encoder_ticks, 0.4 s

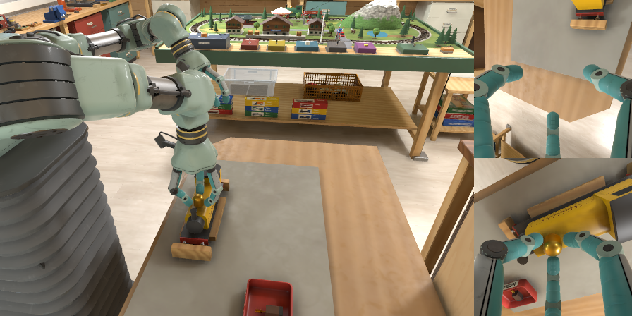R joints 109 5 -117 88 -91 79 -165, 492 26 110, 0 0 -100, 80 60 0, 30, tips 0 -23 147, 20 11 147, -20 12 147. L joints 77 73 -61 128 -126 91 -117, 472 303 205, 50 -24 -83, -74 -61 -27, 83, tips 0 50 147, 42 -25 146, -43 -25 146. Torso joints 318. Base. Camera 660 -509 574, -13 83 -55, 99 14 -1
3286,2101,718,3050,1011,2943,173,30,0,-23,147,20,11,147,-20,12,147,2920,2878,1359,3507,612,3079,718,83,0,50,147,42,-25,146,-43,-25,146,318,0,0,2048

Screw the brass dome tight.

3285,2101,718,3049,1011,2944,173,20,0,-18,147,15,9,147,-15,9,147,2920,2878,1359,3506,612,3079,717,83,0,50,147,43,-25,146,-43,-25,146,318,0,0,2048
